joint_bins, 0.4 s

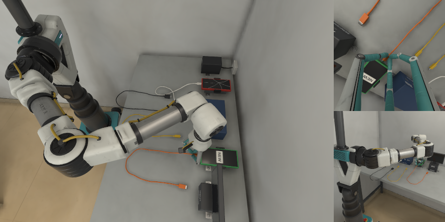R joints 105 55 -100 85 97 -89 -64, 645 -415 50, -7 2 -100, -5 100 2, 4, tips 0 -10 198, 1 5 199, -8 6 198. Torso joints 251. Base. Camera 553 -658 781, -1 54 -84, 100 -3 -3

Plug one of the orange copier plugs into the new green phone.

127 126 128 125 127 129 127 1 128 128 128 128 128 128 128 128 128 128 128 128 128
